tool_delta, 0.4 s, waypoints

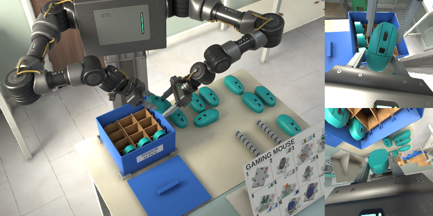R -59 1012 976, 70 70 13, -18 0 98, 54. L -15 1048 984, -70 71 -12, -18 0 98, 74. Base. Camera 2078, -2 73 68, 100 2 0

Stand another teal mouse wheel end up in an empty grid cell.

R500500485500500500490 L500500493500500500505 B500500500
